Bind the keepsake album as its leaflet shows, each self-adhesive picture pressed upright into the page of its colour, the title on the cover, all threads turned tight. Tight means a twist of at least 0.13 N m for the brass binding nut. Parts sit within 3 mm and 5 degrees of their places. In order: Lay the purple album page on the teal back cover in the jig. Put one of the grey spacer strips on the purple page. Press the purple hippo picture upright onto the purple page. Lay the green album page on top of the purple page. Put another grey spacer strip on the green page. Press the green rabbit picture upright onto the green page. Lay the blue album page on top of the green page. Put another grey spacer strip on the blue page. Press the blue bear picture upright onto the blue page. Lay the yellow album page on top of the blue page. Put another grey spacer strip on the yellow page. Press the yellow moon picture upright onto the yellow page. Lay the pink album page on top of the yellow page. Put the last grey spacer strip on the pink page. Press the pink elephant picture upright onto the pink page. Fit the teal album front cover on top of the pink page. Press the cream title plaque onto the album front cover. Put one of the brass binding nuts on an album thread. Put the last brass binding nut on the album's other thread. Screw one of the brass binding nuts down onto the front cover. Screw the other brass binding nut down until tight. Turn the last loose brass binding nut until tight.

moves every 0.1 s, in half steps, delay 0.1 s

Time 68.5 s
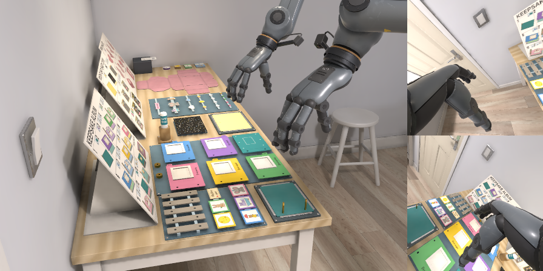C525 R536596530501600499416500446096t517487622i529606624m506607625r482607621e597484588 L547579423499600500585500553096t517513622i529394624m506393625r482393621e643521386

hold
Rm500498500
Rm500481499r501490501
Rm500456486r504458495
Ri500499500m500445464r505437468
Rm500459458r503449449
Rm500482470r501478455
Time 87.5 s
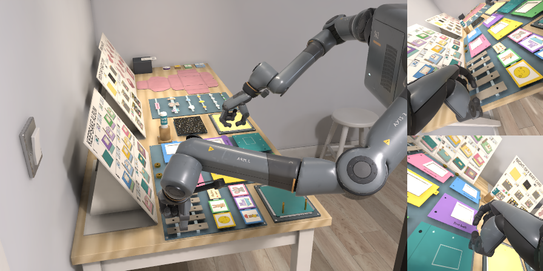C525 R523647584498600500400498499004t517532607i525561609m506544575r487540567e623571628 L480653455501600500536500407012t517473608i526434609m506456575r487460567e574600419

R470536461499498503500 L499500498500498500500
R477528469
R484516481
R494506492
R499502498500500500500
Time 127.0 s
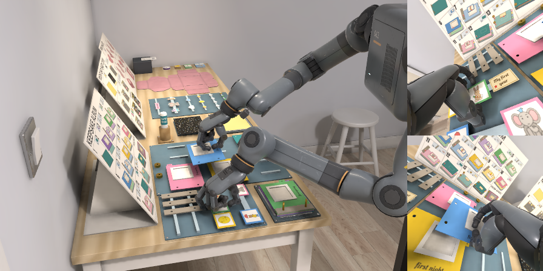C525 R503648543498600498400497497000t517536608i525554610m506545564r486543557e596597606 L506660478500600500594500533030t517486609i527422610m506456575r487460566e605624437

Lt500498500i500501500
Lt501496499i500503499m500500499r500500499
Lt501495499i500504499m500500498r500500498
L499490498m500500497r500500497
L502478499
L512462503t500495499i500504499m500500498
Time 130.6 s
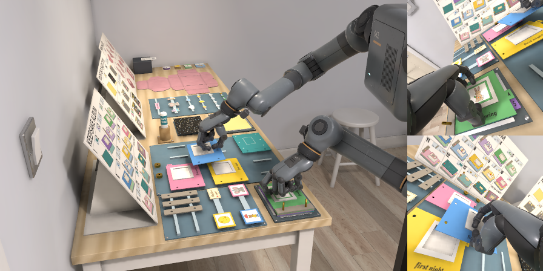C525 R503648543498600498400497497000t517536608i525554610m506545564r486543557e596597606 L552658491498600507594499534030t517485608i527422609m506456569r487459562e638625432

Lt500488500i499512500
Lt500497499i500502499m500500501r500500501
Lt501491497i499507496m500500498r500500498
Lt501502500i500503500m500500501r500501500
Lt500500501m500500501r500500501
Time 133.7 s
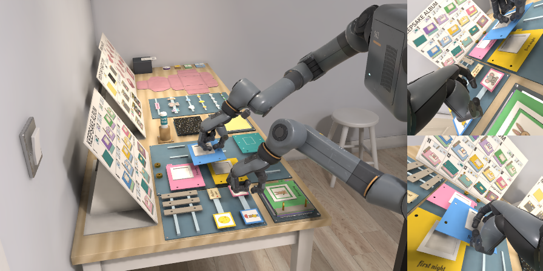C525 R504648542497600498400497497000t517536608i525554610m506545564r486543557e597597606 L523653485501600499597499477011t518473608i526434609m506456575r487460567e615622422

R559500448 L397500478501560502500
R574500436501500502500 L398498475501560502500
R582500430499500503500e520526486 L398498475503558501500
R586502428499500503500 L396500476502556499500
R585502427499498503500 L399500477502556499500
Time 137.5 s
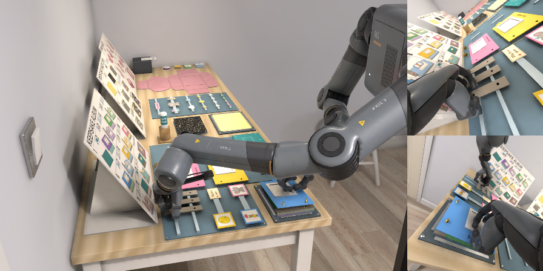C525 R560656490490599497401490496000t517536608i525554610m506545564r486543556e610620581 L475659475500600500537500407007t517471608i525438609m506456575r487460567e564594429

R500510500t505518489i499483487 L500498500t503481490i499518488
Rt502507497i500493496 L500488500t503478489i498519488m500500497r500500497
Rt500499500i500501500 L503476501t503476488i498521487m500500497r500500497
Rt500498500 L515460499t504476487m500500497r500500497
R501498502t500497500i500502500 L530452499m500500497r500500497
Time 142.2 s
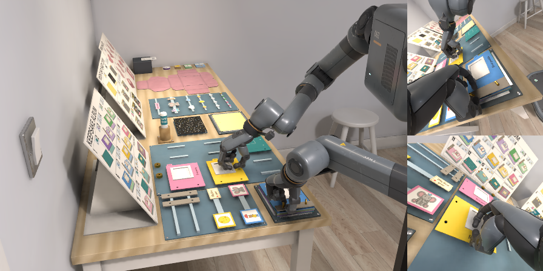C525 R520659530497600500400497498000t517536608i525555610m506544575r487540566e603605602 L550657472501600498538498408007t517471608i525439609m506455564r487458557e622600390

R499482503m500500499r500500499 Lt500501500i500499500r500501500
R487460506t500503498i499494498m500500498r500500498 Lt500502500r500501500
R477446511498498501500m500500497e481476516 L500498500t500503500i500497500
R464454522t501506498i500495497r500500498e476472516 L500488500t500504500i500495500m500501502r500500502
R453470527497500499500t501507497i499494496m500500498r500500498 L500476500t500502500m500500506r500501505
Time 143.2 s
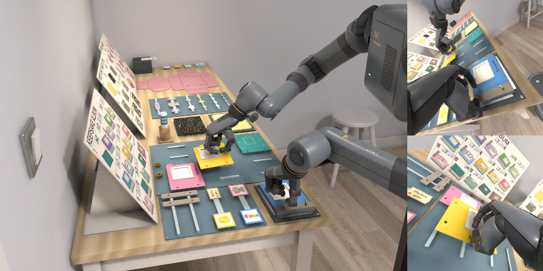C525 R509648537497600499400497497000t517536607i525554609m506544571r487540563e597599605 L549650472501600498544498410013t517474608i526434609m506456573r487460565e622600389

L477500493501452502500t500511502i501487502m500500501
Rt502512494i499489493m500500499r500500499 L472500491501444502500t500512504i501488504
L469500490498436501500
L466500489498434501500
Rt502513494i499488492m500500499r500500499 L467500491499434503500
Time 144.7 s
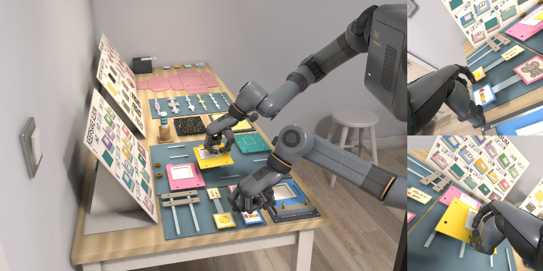C525 R509648537497600499400497497000t517536608i525554610m506544566r487542559e597599605 L528654466501600500595500532034t517489612i527419613m506456575r487460566e627625428

Rt504519488i499482486m500501499r500500499 L500500500498500501500
hold
Rt504520487i499481485
hold
Rt504521487i498480484m500500499r500500499 L501504502
L499512503
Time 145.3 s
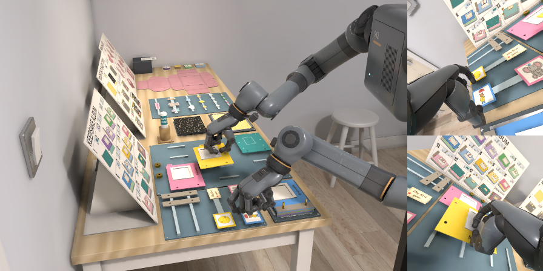C525 R509648537497600499400497497000t517536608i525554610m506545565r487542558e597599605 L528655465500600499594500533034t517489612i527419613m506456575r487460566e627625428

Rt504522486i498479483 L498518501
L500518500
Rt505523485m500500499r500501499 L502516499
L502516499
L500512500
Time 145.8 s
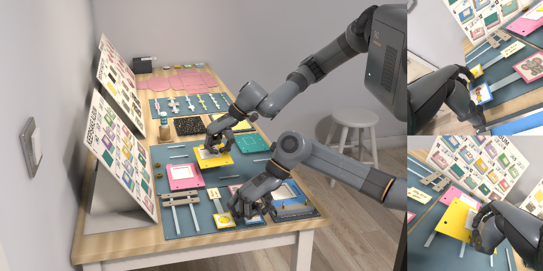C525 R509648537497600499400497497000t517536608i525554610m506545564r486542557e597599605 L528659466500600499594500533034t517489612i527419613m506456575r487460566e628625428

L500508500
hold
hold
Lt500497496i500503496
Lt500495496i499505496
Lt500495497i499505498
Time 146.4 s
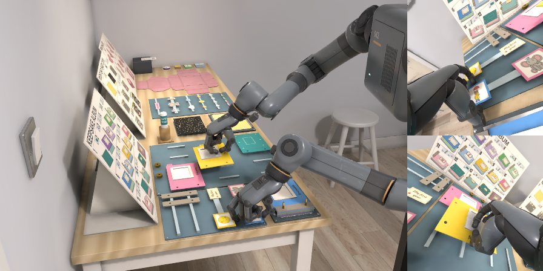C525 R509648537497600499400497497000t517536608i525554610m506545564r486543556e597599605 L528661466500600499594500533033t517488611i527420612m506456575r487460566e628625428

Lt500495499i499504500
Lt500499500i500502499
Lt501497500i500503499m500500499r500500499
L500498500t501495499i500504499m500500497r500500498
L500488500r500500497e495498494
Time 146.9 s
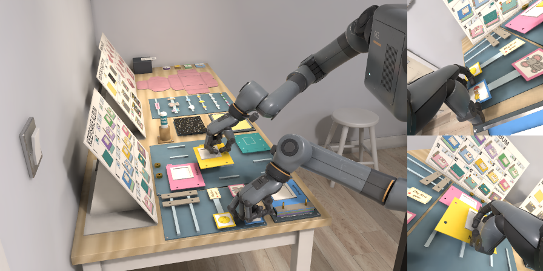C525 R509648537497600499400497497000t517536608i525554610m506545564r486543556e597599605 L528660466500600499594500533026t517484608i527426609m506456574r487460566e628625428

L501476502i500504499m500500498
L505462506t500495499m500500498r500499498
L515452517t500494499i499506498m500500498r500499498
L531462534m500500497r500499498
L546480551t501493499i499507498m500500497r500500498
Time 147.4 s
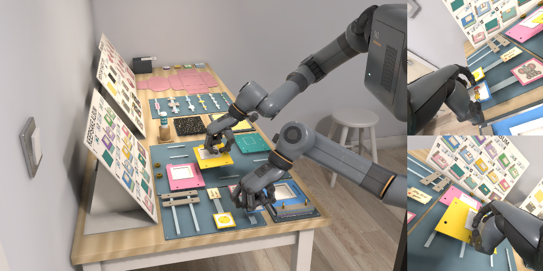C525 R509648537497600499400497497000t517536608i525554610m506545564r486543556e597599605 L531651470500600500594500533025t516483608i526426609m506456570r487459562e628626429

L560494567502498499500i499508498m500500497r500500497
L569502576t501492498m500500497
L566512573501500502500t501491498i499509497r500499498e526500518
L556522562t501492498i499508497m500499498r500499498
L540522543m500499498r500499498
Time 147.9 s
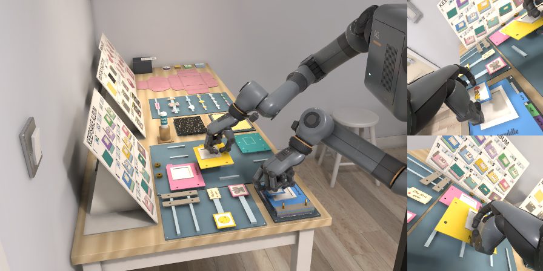C525 R509648537497600499400497497000t517536608i525554610m506545564r486543556e597599605 L547652487499600500594501534025t516483608i526426609m506456566r487458559e634626435

L525518526t502493498i500507498
L510510513
Lm500500499
hold
Lt501494499
L502500499502500499500
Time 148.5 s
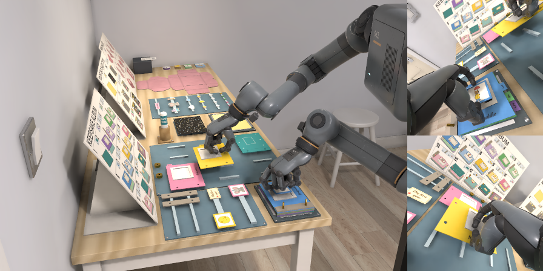C525 R509648537497600499400497497000t517536608i525554610m506545564r486543556e597599605 L551655492499600500594501534026t517482608i526426610m506455564r486458557e637626436

L501504497505500502500
L500506496511498504500i500506498
L501506497509498505500
L501506497
L502506499503500501500
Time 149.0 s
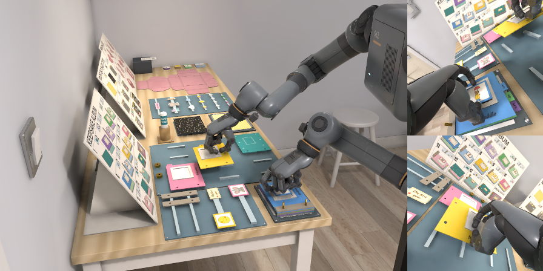C525 R509648537497600499400497497000t517536608i525554610m506545564r486543556e597599605 L551656491497600506594501535026t517483608i526426609m506455563r486458557e639625435

Lt501496499i500504499
L500500500t500499500i500502500
Lt500501500i500499500
Lt500502500i500498500
Lt500503500i500497500
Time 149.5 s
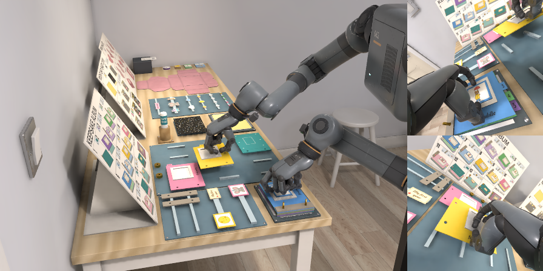C525 R509648537497600499400497497000t517536608i525554610m506545564r486543556e598599605 L551657491497600507594501535027t517483608i527425610m506455563r486458557e640625434

Lt500503501i500497500
Li500497500
hold
Lt501498499i500502499m500501512r500502510
Lt500492499i499508499
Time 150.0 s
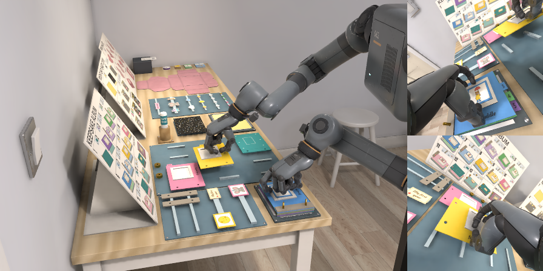C525 R509648537497600499400497497000t517536608i525554610m506545564r486543556e598599605 L551657491497600507594501535031t517486609i527422609m506455564r487458557e640625434

Lt500489499i499512500m500500509
Lt500493500i500503500
Lt501493498i500505497m500500499r500500499
Lt502485495i499511494m500500497r500500497
Lt503479492i499517491
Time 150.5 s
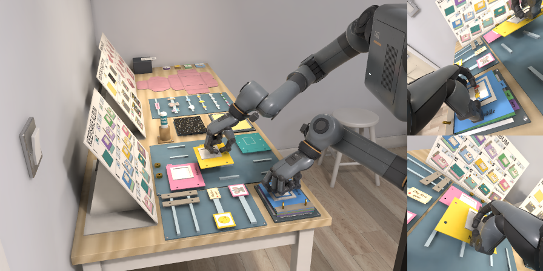C525 R509648537497600499400497497000t517536608i525554610m506545564r486543556e598599605 L552657492497600507594500535016t517478608i526435606m506456574r487460565e640625434

Li499512494m500500497r500500497
Lt503477491i499510497m500500497r500500497
Lt501488496i499504502m500500497r500500497
Lt498512506i501489507m500500504r500500504
Li501489506
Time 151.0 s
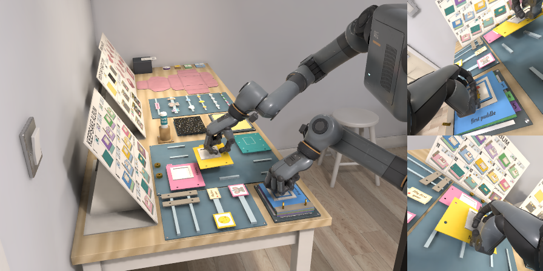C525 R508648537497600499400497497000t517536608i525554610m506545564r486543556e597599605 L551657491497600507594500535000t519460603i525445604m506456570r487460562e640625434

hold
hold
hold
L496502500492498497500t500501500
L496502500486498493500
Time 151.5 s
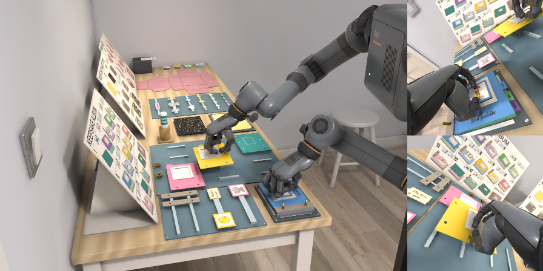C525 R508648537497600499400497497000t517536608i525554610m506545564r486543556e597599605 L551657491497600506594501535010t517472607i526435609m506456574r487460566e640625434

L496502500488500494500
hold
Li500499501
L502502499
Lt500501501
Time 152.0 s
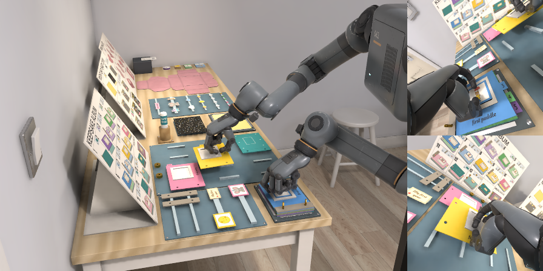C525 R509648537497600499400497497000t517536608i525554610m506545564r486543556e598599605 L551657491500600500594500535010t517472607i526435609m506456574r487460566e637626437

L502502499
L502498499
L502494499
hold
hold
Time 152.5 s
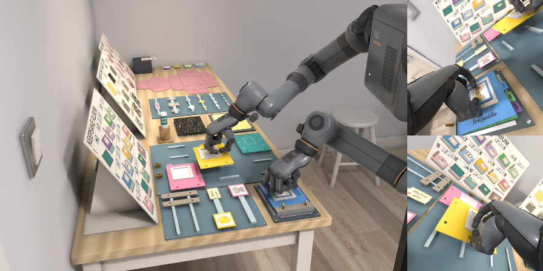C525 R509648537497600499400497497000t517536608i525554610m506545564r486543556e598599605 L551656491500600500594500535011t517473608i526435609m506456574r487460566e637626437

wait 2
L498502501
L498506501
hold
L499504498
L502504499t500499500
hold
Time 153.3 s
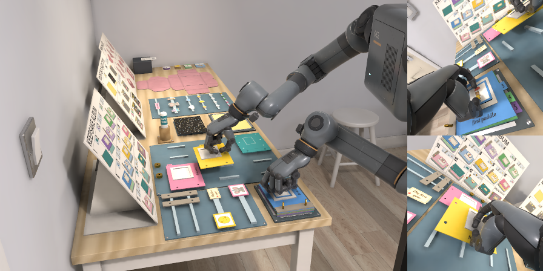C525 R509648537497600499400497497000t517536608i525554610m506545564r486543556e598599605 L550657491500600500594500535011t517473608i526435609m506456574r487460566e637626437

Lt500499500
L502502499
L502498499
L502494499i500500499
Lt500501500
Li500500499
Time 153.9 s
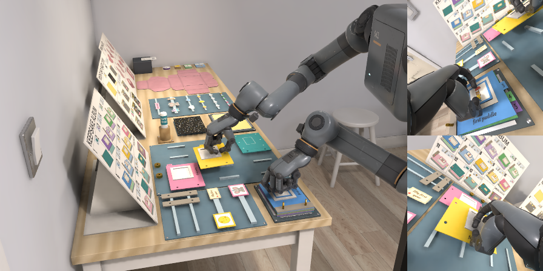C525 R509648537497600499400497497000t517536608i525554610m506545564r486543556e597599605 L551656491500600500594500535010t517472608i526435609m506456574r487460566e637626437

Li500500501
Li500500501
hold
L497502499
L497506499
hold
L500502500
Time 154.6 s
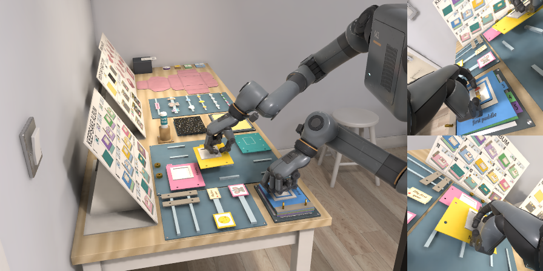C525 R509648537497600499400497497000t517536608i525554610m506545564r486543556e597599605 L551657491500600500594500535011t517473608i526435609m506456574r487460566e637626437

L502502499
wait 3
L502498499
L502494499
L500494500
Ri499478482
hold
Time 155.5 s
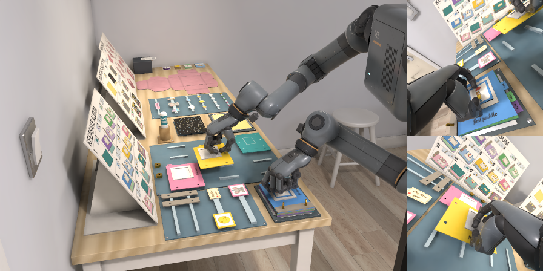C525 R509648537497600499400497497000t517536608i525554610m506545564r486543556e597599605 L551656491500600500594500535011t517473608i526435609m506456574r487460566e637626437

hold
L500502500
L500506500
L500506500
hold
L500502500
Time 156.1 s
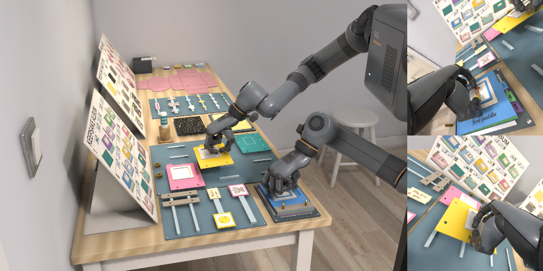C525 R509648537497600499400497497000t517536608i525554610m506545564r486543556e597599605 L551657491500600500594500535011t517473608i526435609m506456574r487460566e637626437

L502502499
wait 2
L500498500
L500494500
L500494500
L500496500
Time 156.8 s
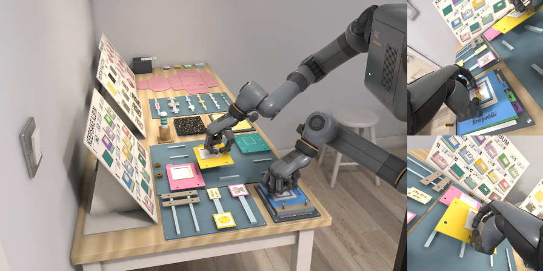C525 R509648537497600499400497497000t517536608i525554610m506545564r486543556e598599605 L551656491500600500594500535011t517473608i526435609m506456574r487460566e637626437

hold
hold
L500502500
L500506500
L500506500
L500504500
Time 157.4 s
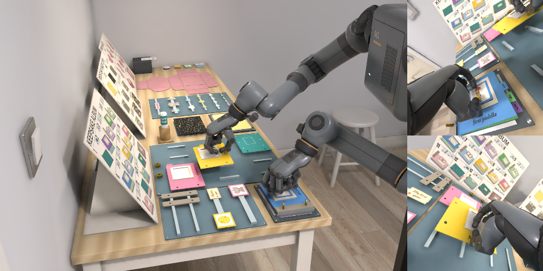C525 R509648537497600499400497497000t517536608i525554610m506545564r486543556e597599605 L551657491500600500594500535011t517473608i526435609m506456574r487460566e637626437

L502502499
L503502496
hold
hold
L500496500e495500494
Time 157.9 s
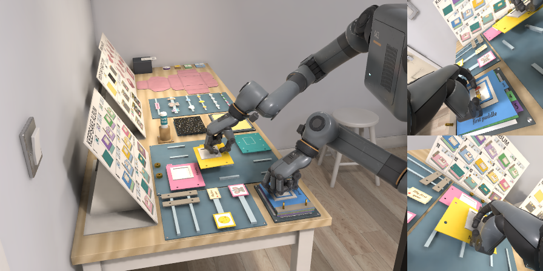C525 R509648537497600499400497497000t517536608i525554610m506545564r486543556e598599605 L551657490500600500594500535011t517473607i526435609m506456574r487460566e638626437

L500492500
hold
hold
hold
L497504504
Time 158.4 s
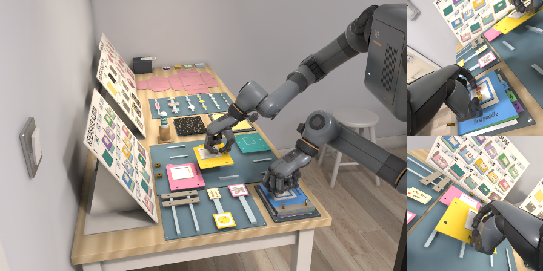C525 R509648537497600499400497497000t517536608i525554610m506545564r486543556e598599605 L551656490500600500594500535011t517473608i526435609m506456574r487460566e637626436

L497508508502500499500
L498506505
hold
L501502497
hold
L502504495
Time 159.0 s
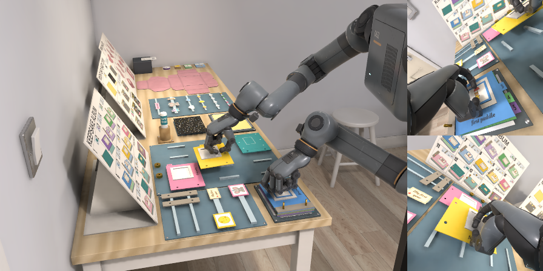C525 R509648537497600499400497497000t517536608i525554610m506545564r486543556e598599605 L551657491500600501594500535011t517473608i526435609m506456574r487460566e637626437

L504504494
L504502494
L502502495
hold
R500500500 Lt500500501i500499501
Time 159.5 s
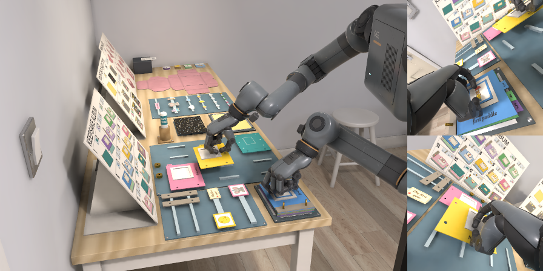C525 R509648537497600499400497497000t517536608i525554610m506545564r486543556e598599605 L551657490500600501594500535010t517473607i526435609m506456574r487460566e637626436

hold
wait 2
L502498499
L501492502
L496492520503496501500e478504506
L491496537505492502500t500500499e459506511
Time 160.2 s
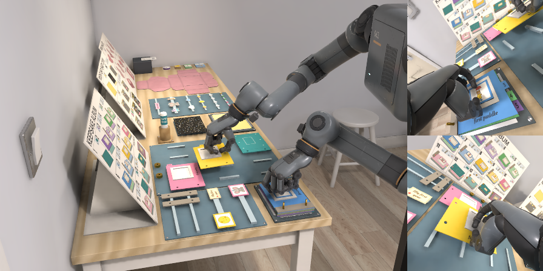C525 R509648537497600499400497497000t517536608i525554610m506545564r486543556e598599605 L551656491500600501593499536011t517473608i526435610m506456574r487460566e638626436

L489500543505490502500i500500499e453506513
L490502540506490499500e459504511
L496502524504494500500e474502506
L499504507
L502506499
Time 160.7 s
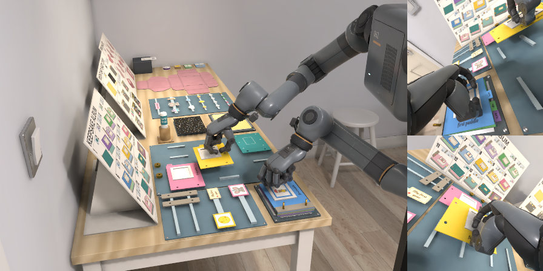C525 R508648537497600499400497497000t517536608i525554610m506545564r486543556e598599605 L549656500499600505591499542011t518473607i526435609m506456574r487460566e628627438

hold
L501502497
L500502496i500500501
L500502496
L502502495
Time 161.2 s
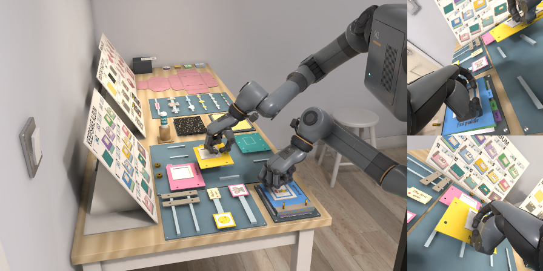C525 R509648537497600499400497497000t517536608i525554610m506545564r486543556e598599605 L549657499499600505591499542010t518473607i526435608m506456574r487460566e628627438

L501502493
hold
L501500497
Rt506524485
hold
hold
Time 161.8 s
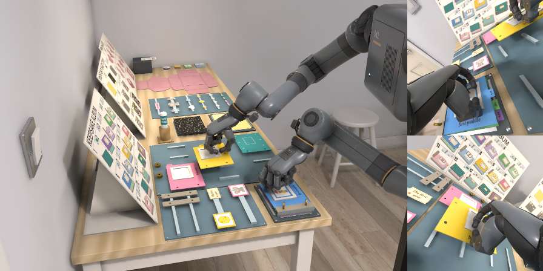C525 R509648537497600499400497497000t517536608i525554610m506545564r486543556e598599605 L550657498499600505591499542011t518473607i526435609m506456574r487460566e629627437

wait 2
L501498497
L502494490497502499500
L503494479496506500500
L506498471495510498500
L508500470495510498500
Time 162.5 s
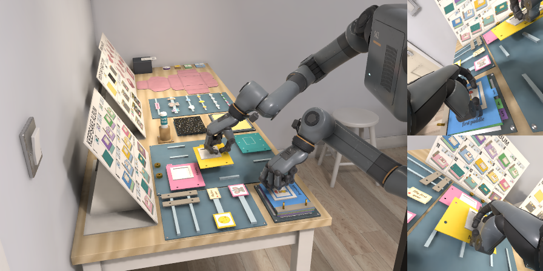C525 R509648537497600499400497497000t517536609i525554610m506545564r486543556e598599605 L550656495500600503592499539011t518473607i526435609m506456574r487460566e630626433

L506500475496508500500
L502500486
hold
hold
hold
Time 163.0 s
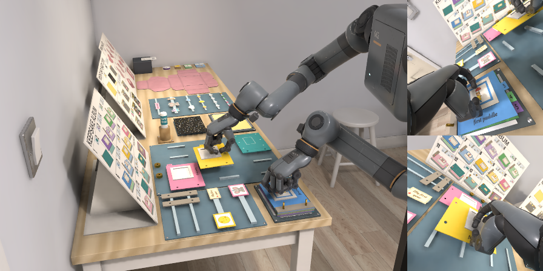C525 R509648537497600499400497497000t517536609i525554610m506545564r486543556e598599605 L551656490500600501594500535011t518473607i526435609m506456574r487460566e631626430

L502504499
L503510501
L501512502
L500510500
L500510500499502498500
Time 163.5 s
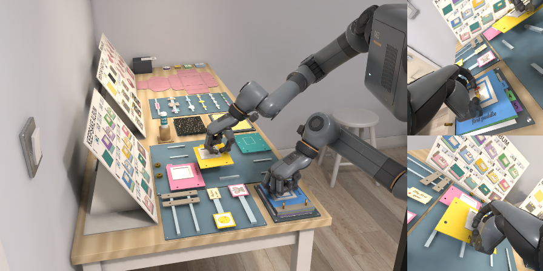C525 R509648537497600499400497497000t517536609i525554610m506545564r486543556e598599605 L551657491500600501594500535010t517473607i526435608m506456574r487460566e631626430

L500506500t500500501
L500498500
L498486501
L488474499500506500500
L474470497500516500500
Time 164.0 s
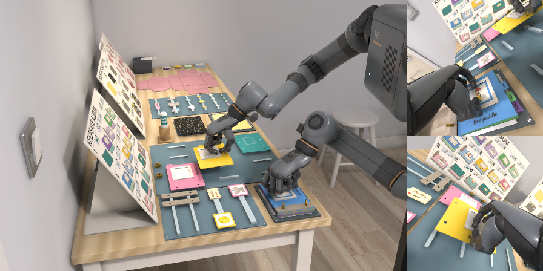C525 R509648537497600499400497497000t517536609i525554610m506545564r486543556e598599605 L551656491500600500594499534011t517473608i526435609m506456574r487460566e631626430

L452480496500528500500e458494476
L429492496500538500500t500501500i500499500e443490465
L412500493500548500500
L401502492500556500500
L396500492500560500500
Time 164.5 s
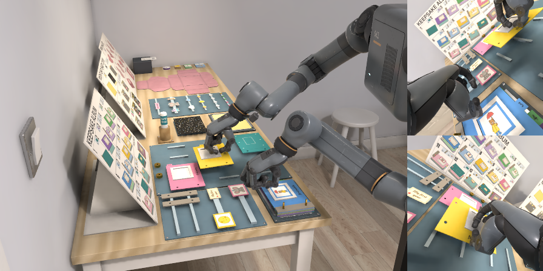C525 R509648537497600499400497497000t517536609i525554610m506545564r486543556e598599605 L533652489501600499600499500012t517473608i526434609m506456575r487460566e618624424

R502500499 L396498492503560501500
R508500494 L394500491503560501500
R517500485 L394500491503558501500
R533500471 L396500490503558501500
R551500458500498500500 L396500490503560501500
